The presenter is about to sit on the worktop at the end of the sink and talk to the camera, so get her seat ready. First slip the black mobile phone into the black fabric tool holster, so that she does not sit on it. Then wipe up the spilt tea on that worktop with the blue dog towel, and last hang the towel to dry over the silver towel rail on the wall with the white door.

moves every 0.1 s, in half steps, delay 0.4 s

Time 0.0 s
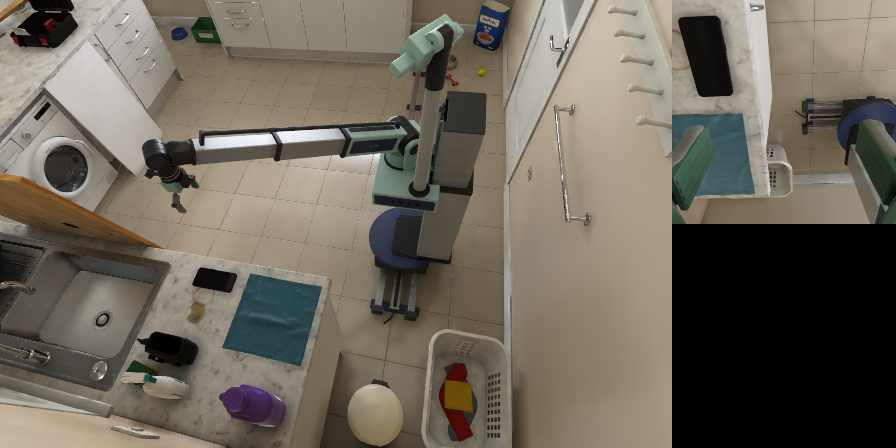C558 R344751436500600500522500597096e364704446

hold
B500504500
B500514500
B500528500
B500542500
B500552500
B500559500
B499563501
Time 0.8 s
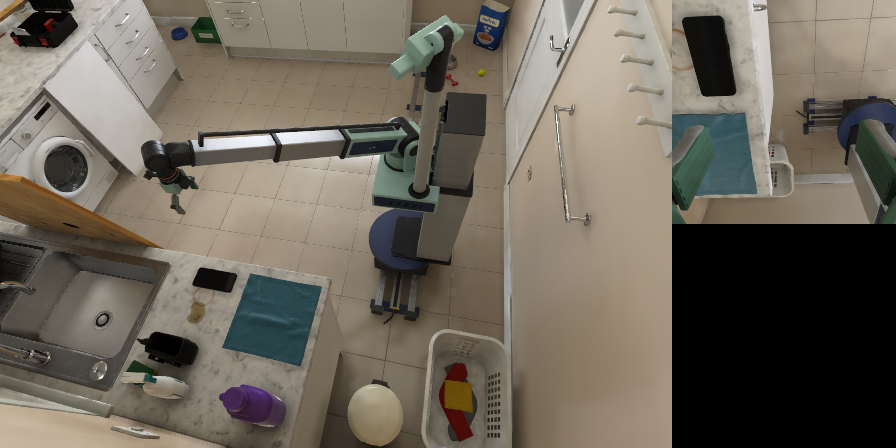C558 R343750434500600500522500597096e364704444

B499563501
B500558500
B501550500
B500540500
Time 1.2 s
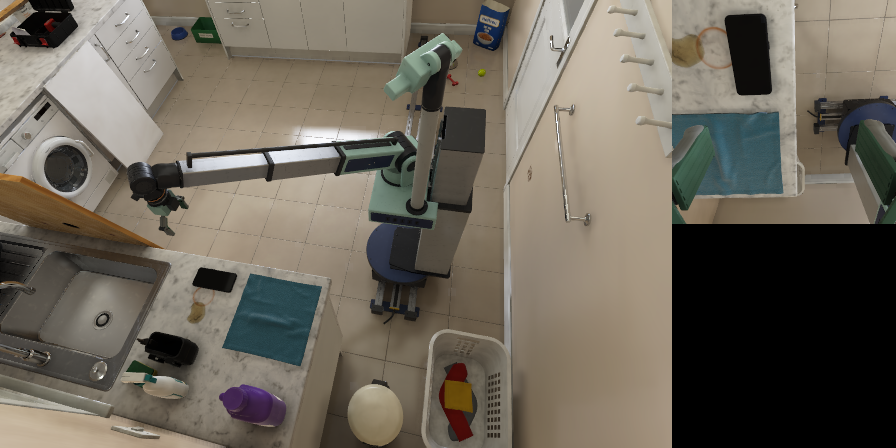C558 R338751411500600500522500597096e359704424

B499528500
B500514500
hold
hold
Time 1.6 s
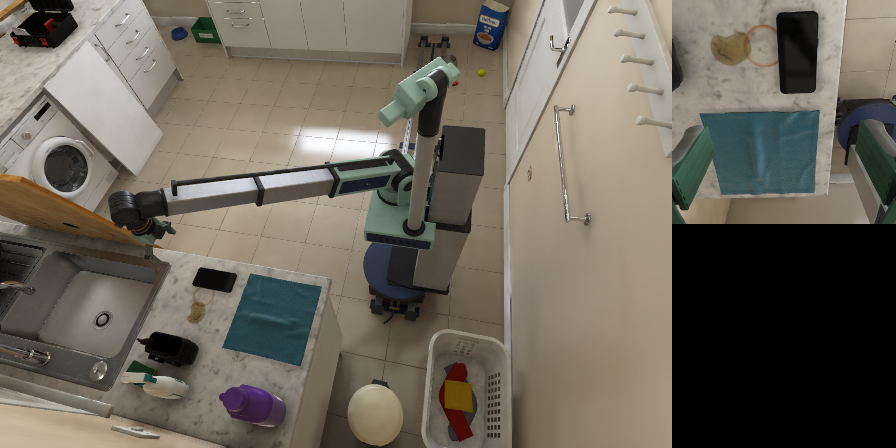C558 R333751387500600500522500598096e354704399

hold
hold
hold
hold
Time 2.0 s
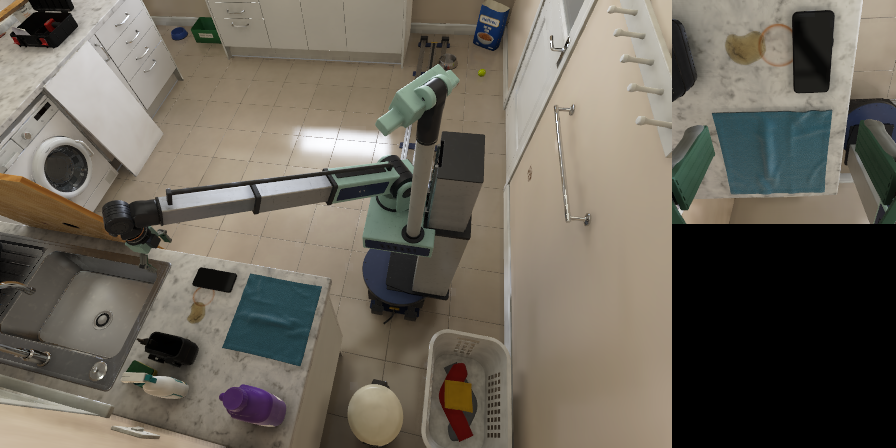C558 R331751382500600500522500598096e352704392

R506512501
R514528504501500503500
R530554507502500505500
R543578511502500510500
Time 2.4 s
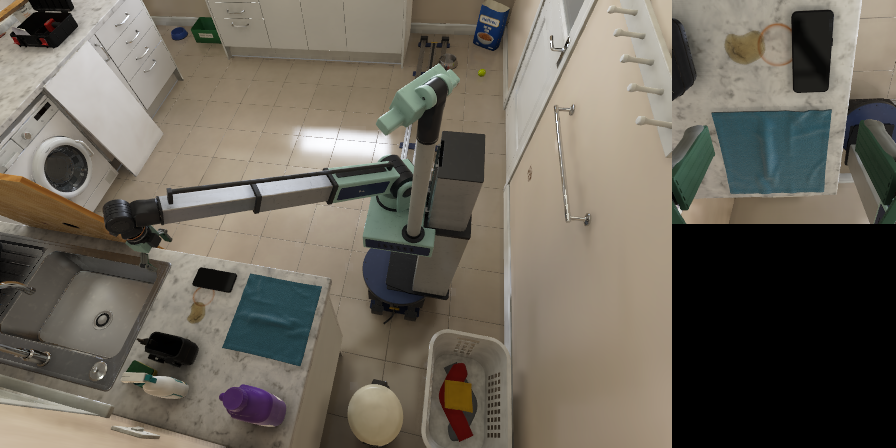C558 R332751382500600500522500598096e352704392

R555598514502500510500
R561610517503500512500
R562616517503500512500
R562620517503500512500
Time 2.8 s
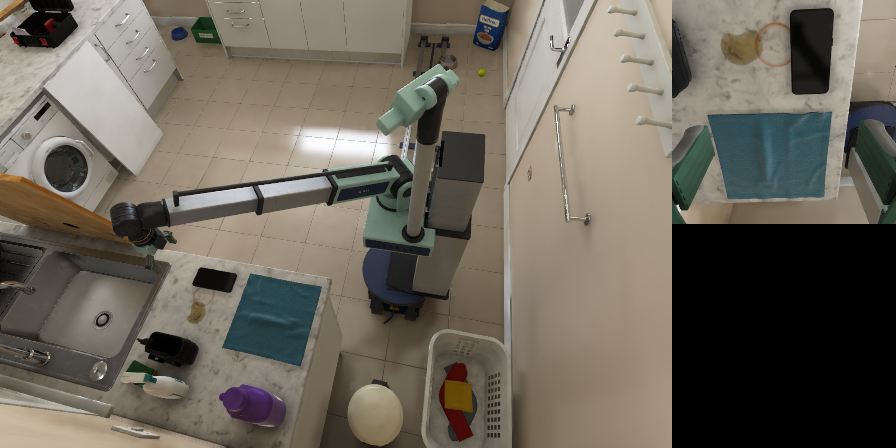C558 R334754382499600500522500598096e355707392

R561620517501500512500
R557620515501500512500
R552620515502500510500
R549622513502500510500
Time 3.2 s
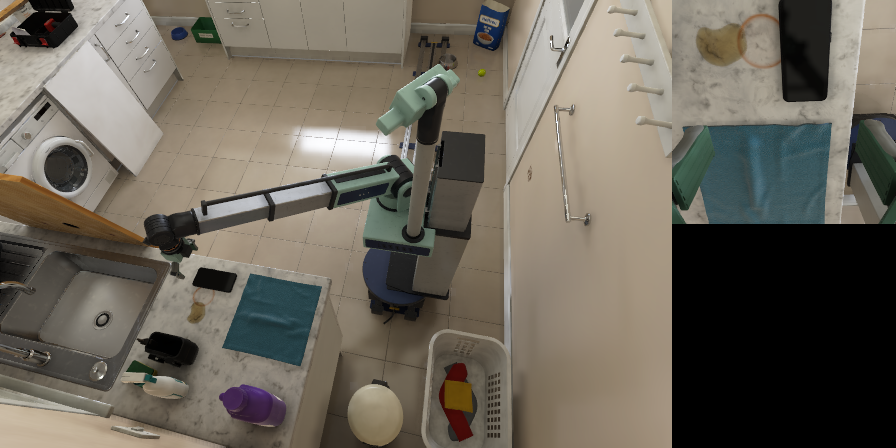C558 R343772385492600502522500598096e369724395

R545616512503500508500
R542606510503500508500
R533582509501500507500
R524558506
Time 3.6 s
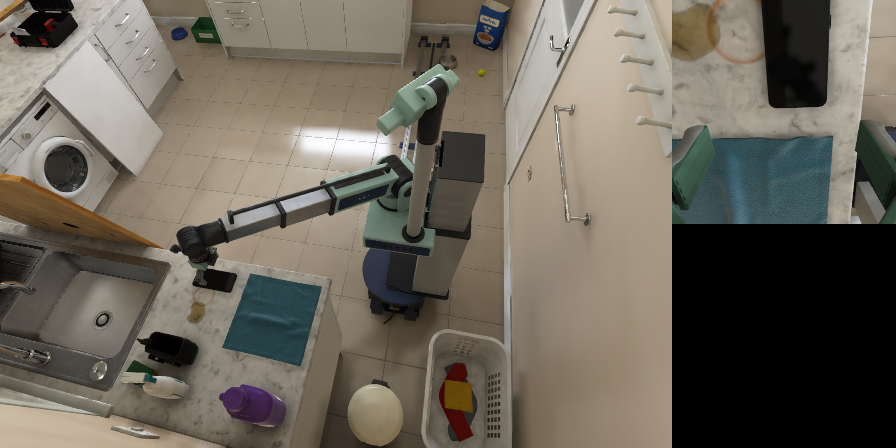C558 R353793388485599503522500598096e383743397

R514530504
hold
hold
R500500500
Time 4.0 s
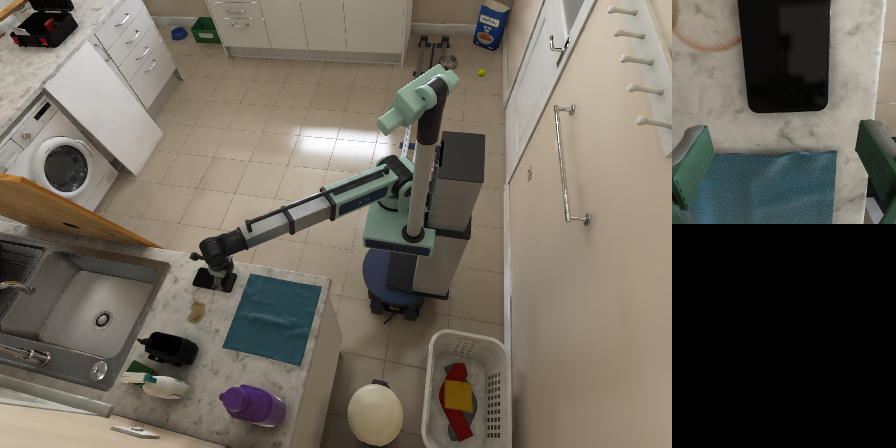C558 R360812389481598505522500598096e393760399

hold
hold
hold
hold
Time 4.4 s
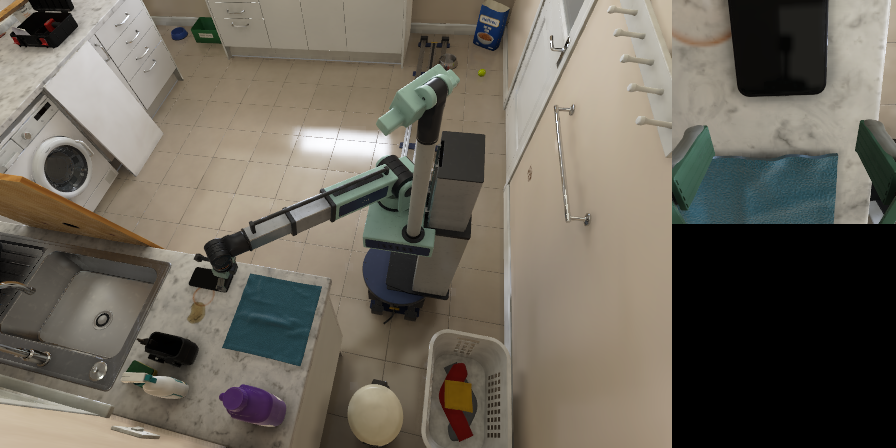C558 R362815390480598505522500598096e395764400

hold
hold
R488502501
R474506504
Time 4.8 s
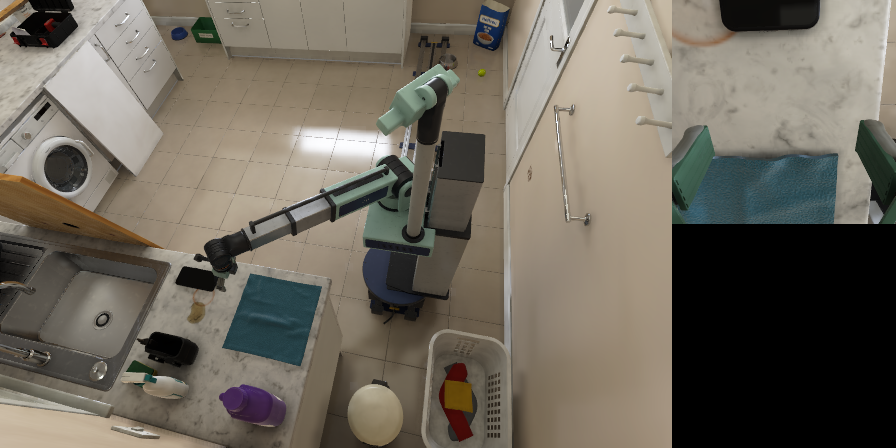C558 R362815390480598505522500597096e395764400

R451510506
R430514508500502500500
R411516508
R402520508500504500500
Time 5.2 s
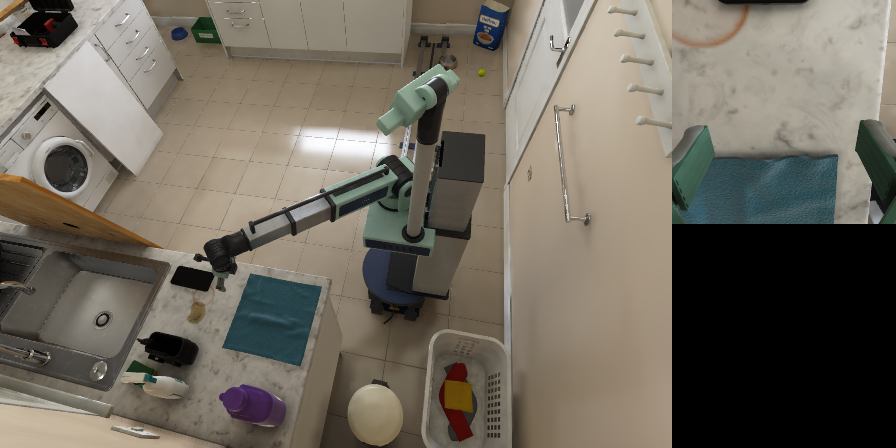C558 R362815390480598505522500598096e395764400

R405524510
R420528507
R441534508
R461540504
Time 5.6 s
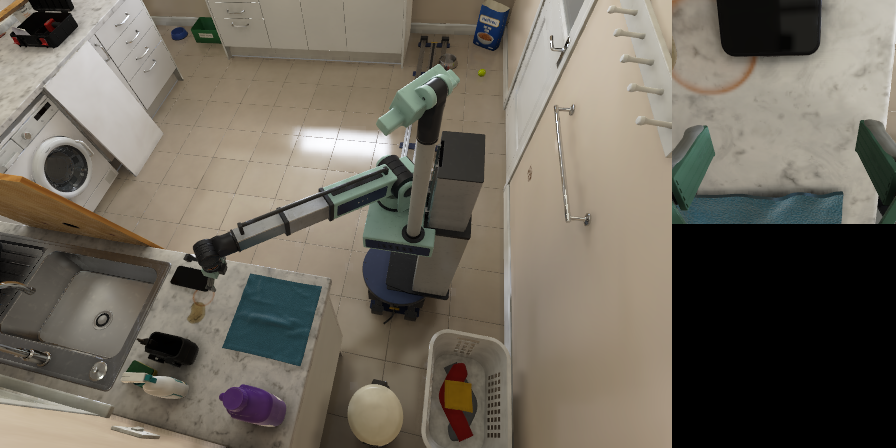C558 R349818391480598505523500597096e385766400

R477542503
R486540502
R492532503
R497522503
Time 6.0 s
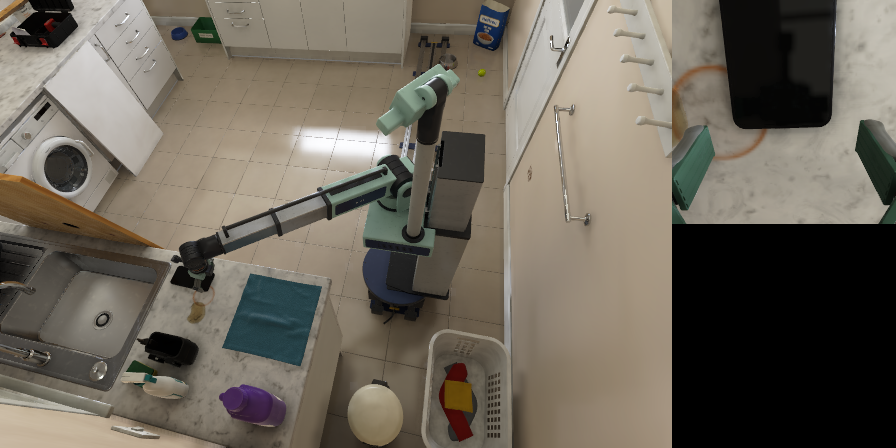C558 R336823393480598505524500597096e370769401

R500512500
R500504500
hold
hold
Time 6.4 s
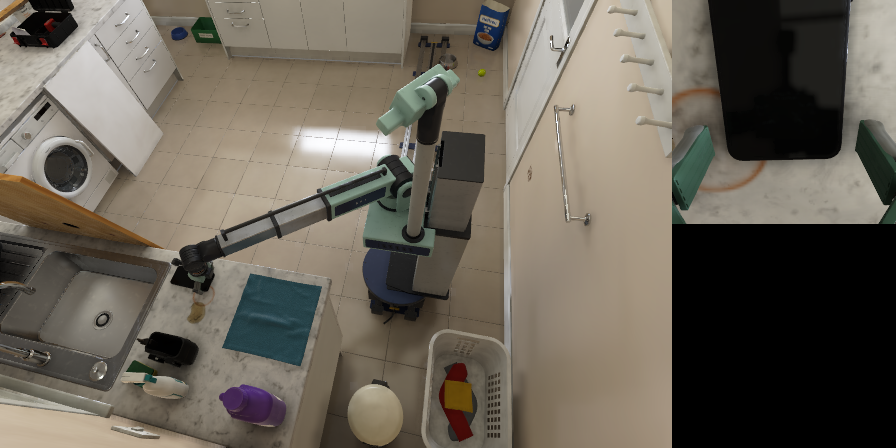C558 R334829393480598505524500597096e367775401

R500500500500502500470
hold
hold
hold
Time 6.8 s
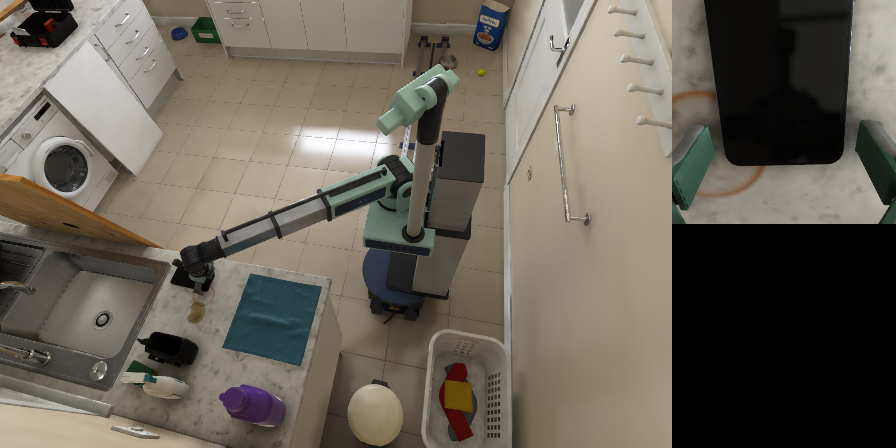C558 R334830393480598505524500597096e367777401

hold
hold
hold
hold
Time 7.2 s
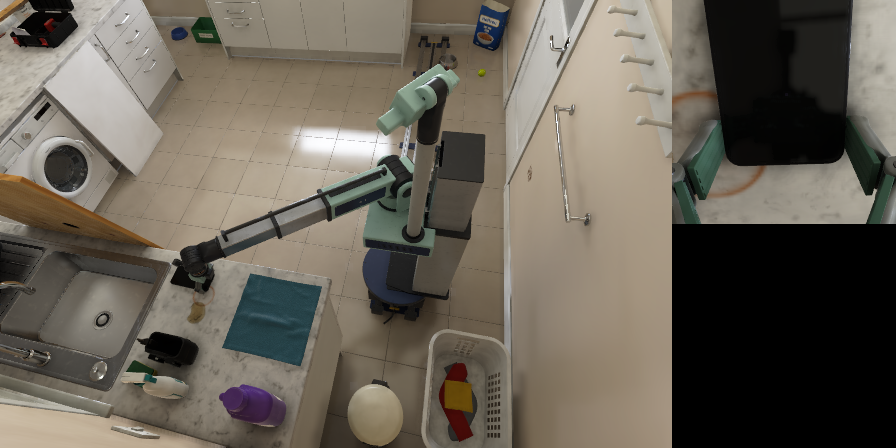C558 R334830393480598505525500597082e367777401

hold
hold
hold
hold
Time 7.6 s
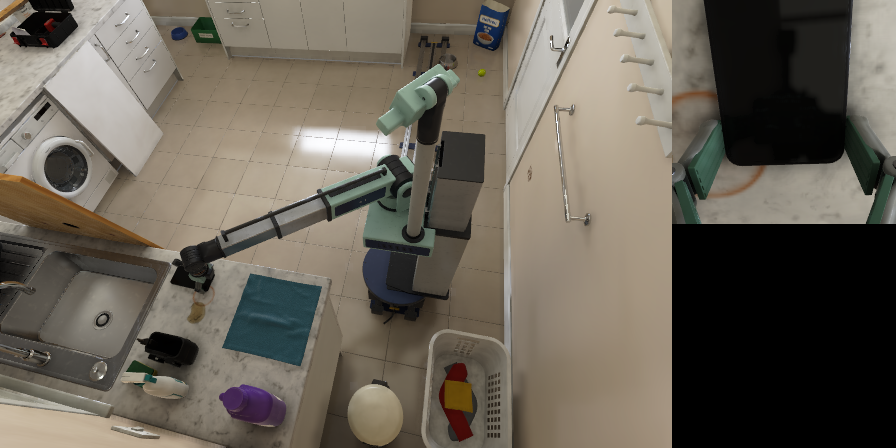C558 R334830393480598505525500597081e367777401

hold
hold
R500498500
R500490500
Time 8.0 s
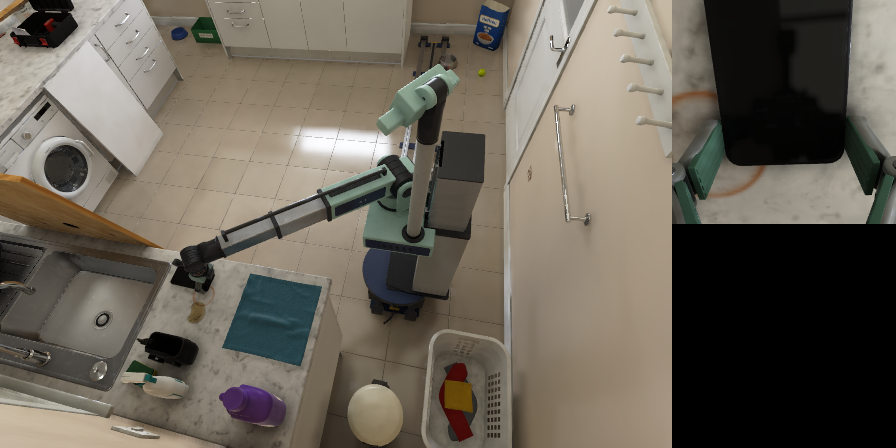C558 R334830393480598505525500597081e367777401

R500478500
R499454497
R499434493496504498500
R497420477489510495500
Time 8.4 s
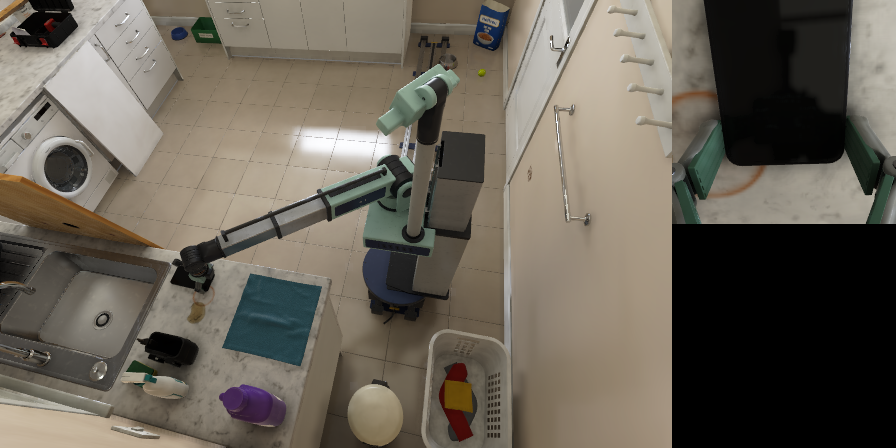C558 R334830393480598505525500597081e367777401

R495416463479520488500
R491420443470530484500
R488424429462538478500
R488428420458542477500
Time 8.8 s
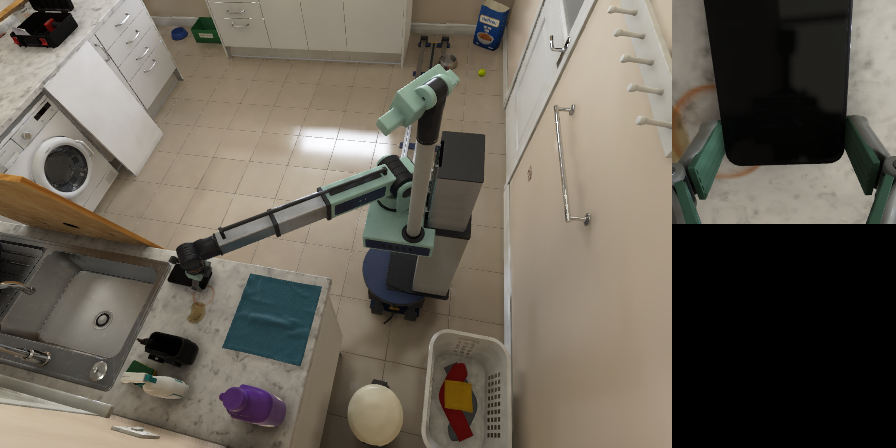C558 R334823392481598504526501597081e367771401

R488428415454542475500
R488428415455544473500
R488428415455544473500
R486426415455544473500
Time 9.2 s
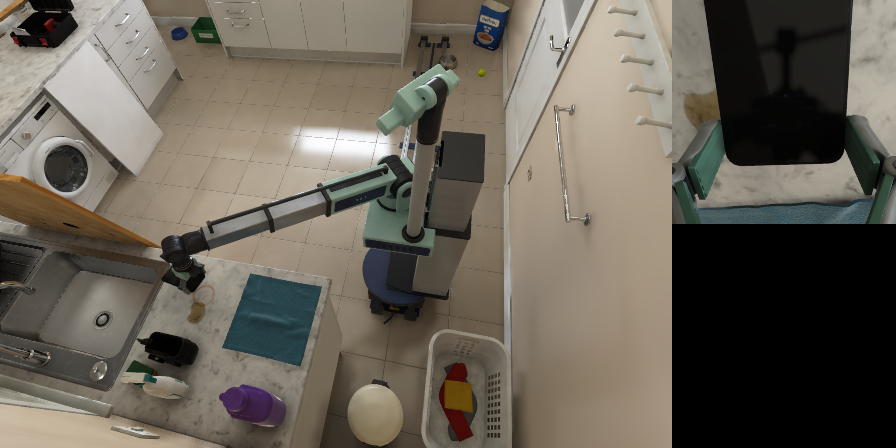C558 R332809383491599489544514589081e361759400

R487426413454544475500
R486426415454544475500
R486428415454544475500
R486426415454544475500
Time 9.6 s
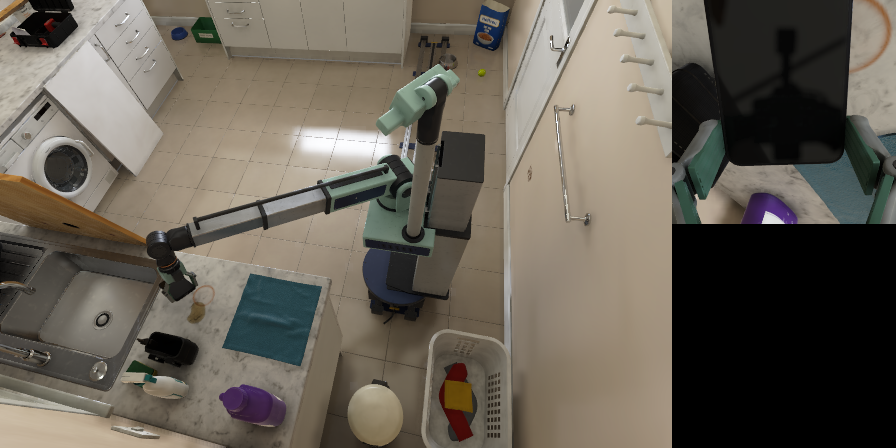C558 R330797368500594465568526569081e353750399

R486426415454544475500
R485426416454544475500
R485426416454544475500
R484426418454544475500
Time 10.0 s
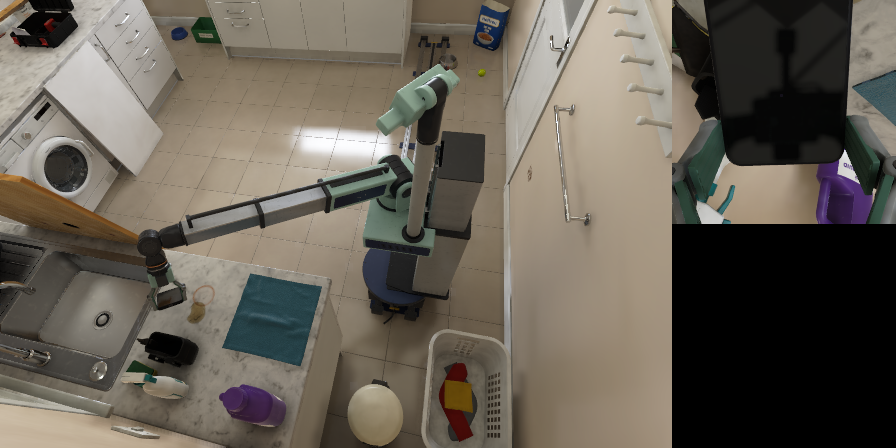C558 R328786355502583444585529545081e349745397

R486426419454544475500
R486430424456542476500
R488436431460538477500
R490450445468530483500
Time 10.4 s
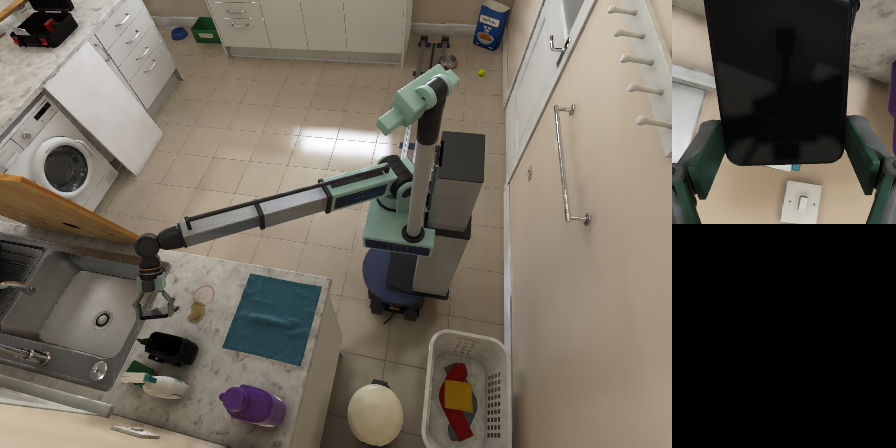C558 R325772339495562422597521510081e350743394

R492464464479522488500
R496480480
R500490491495506498500
hold
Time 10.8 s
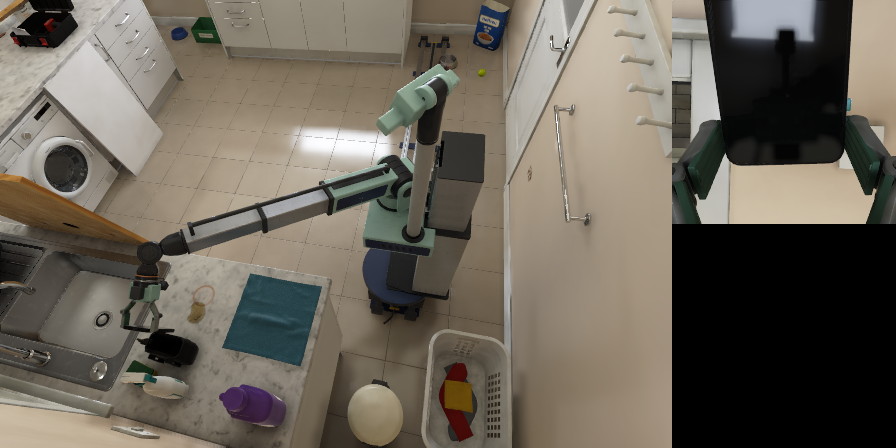C558 R322761326482543412598506483081e354742388

hold
R500500500
hold
R499502497
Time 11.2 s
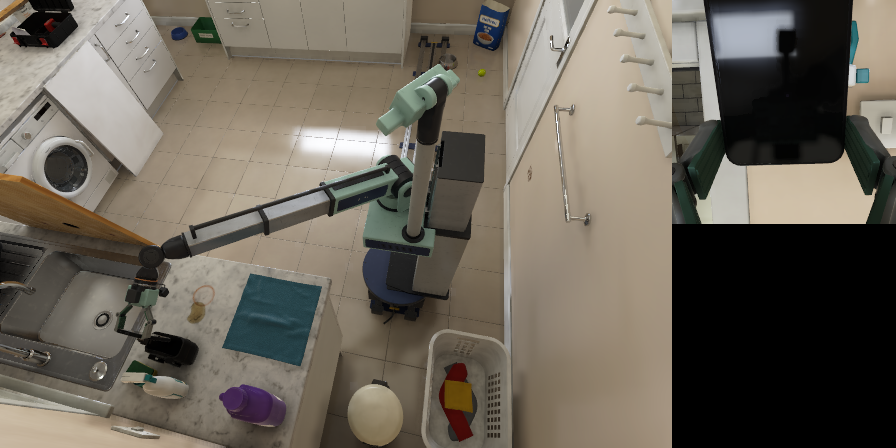C558 R321757322477538410597500475081e356742385

R498506495500498500500
R496518489
R495534487501496498500
R495550487
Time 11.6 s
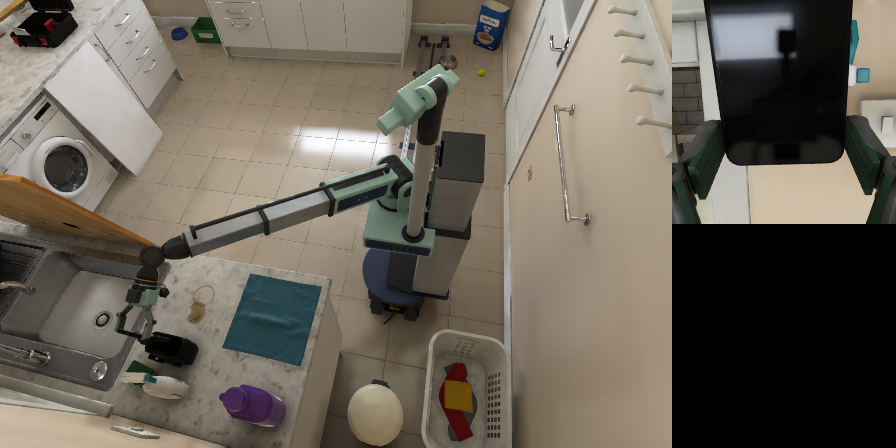C558 R322758322477537410597500475081e356742385

R498562490
R499572497
R501578503
R501582507
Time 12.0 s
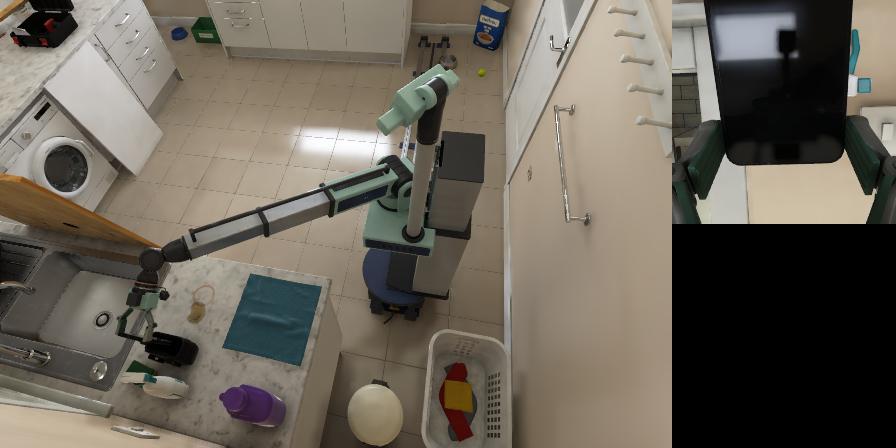C558 R321760321478537410597500476081e355745384

R502586510
R502582510
R502578510
R503566508
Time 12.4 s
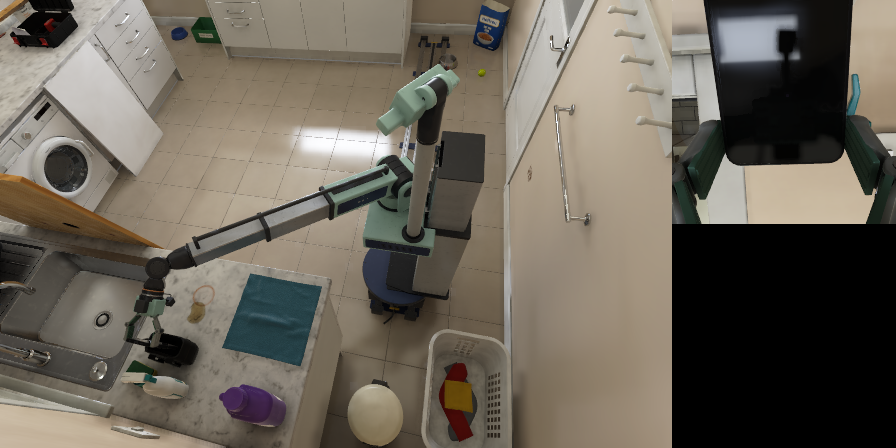C558 R321774320479538410597500477081e354755383

R502554505
R503536503
R501522503
R501512503
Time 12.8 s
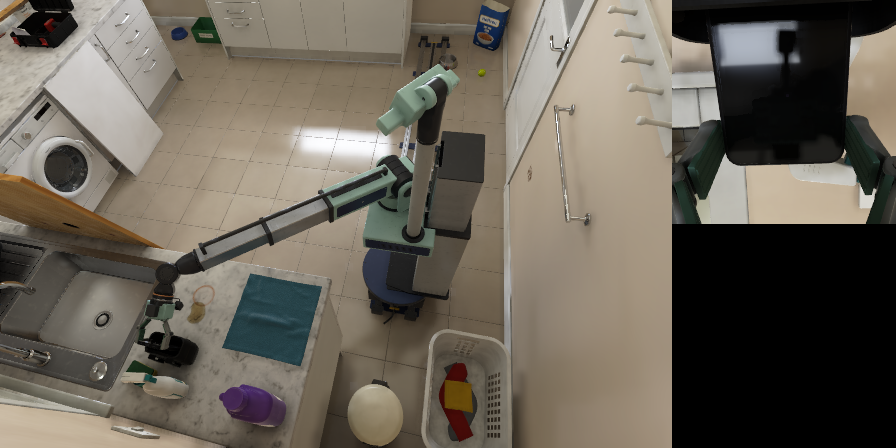C558 R321788321479538410597500477081e355768384

hold
hold
hold
R500502500500500500514
